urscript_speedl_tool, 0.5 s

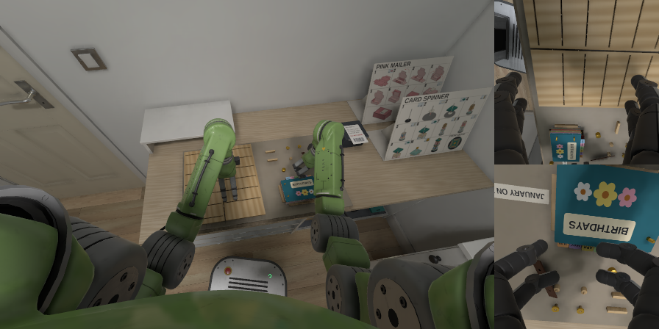R 260 734 404, 0 100 -1, -96 0 -30, 54, tips 18 -41 143, 18 29 131, -18 31 132, -18 -29 131. L -72 646 324, 0 100 0, -16 0 99, 126, tips 18 74 147, 18 -75 147, -18 -74 147, -18 74 147. Base. Camera 813, 0 86 52, 100 0 0

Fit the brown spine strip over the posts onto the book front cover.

speedl(in_tool([-0.060, -0.058, 0.006, 0.00, -0.01, -0.18]), a=5) # right
rq_move(181) # right
set_thumb([0.000, 0.018, -0.011]) # right
set_index([0.000, -0.002, -0.003]) # right
set_middle([0.000, -0.007, -0.003]) # right
set_ring([0.000, 0.002, -0.003]) # right
speedl(in_tool([0.000, 0.000, 0.000, 0.00, 0.00, 0.00]), a=5) # left
rq_move(0) # left
set_thumb([0.000, 0.000, 0.000]) # left
set_index([0.000, 0.000, 0.000]) # left
set_middle([0.000, 0.000, 0.000]) # left
set_ring([0.000, 0.000, 0.000]) # left
set_base([0.000, 0.000, 0.000])
